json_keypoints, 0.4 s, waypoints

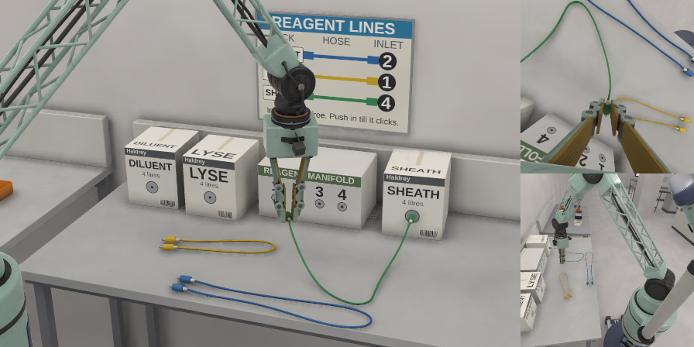R 795 43 1011, 1 8 -100, -93 38 2, 15. Base. Camera -118 -1606 1909, 42 82 -39, 89 -46 -2
{"arm": {"points": [793.9, 33.3, 1130.6, 811.4, 36.2, 1010.6, 778.7, 49.6, 1011.4]}, "base": [0.0, 0.0, 0.000]}

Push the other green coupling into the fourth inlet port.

{"arm": {"points": [910.3, 38.1, 1106.4, 924.0, 37.8, 986.7, 910.4, 52.5, 986.8]}}
